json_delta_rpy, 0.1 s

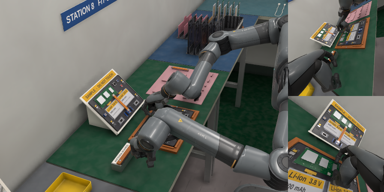R 579 108 23, 1 -1 -100, 96 -28 1, 10, tips 17 27 106, 25 64 108, 6 44 69, -13 41 62. L 501 428 76, 0 -1 -100, -70 71 0, 9, tips 17 -28 107, 26 -64 109, 6 -44 74, -13 -40 66. Base. Camera 184 1219 869, 31 -79 -53, -94 -34 -5

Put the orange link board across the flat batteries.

{"right": {"position": {"x": 0.3, "y": -10.0, "z": 9.3}, "rotation": {"roll": 0.0, "pitch": 0.0, "yaw": 1.8}, "grip": 0.06, "thumb": {"thumb_x": 0.3, "thumb_y": 2.8, "thumb_z": -0.7}, "index": {"index_x": -0.1, "index_y": -2.5, "index_z": -1.5}, "middle": {"middle_x": 0.0, "middle_y": -0.3, "middle_z": -2.5}, "ring": {"ring_x": 0.2, "ring_y": 0.6, "ring_z": -2.4}}}
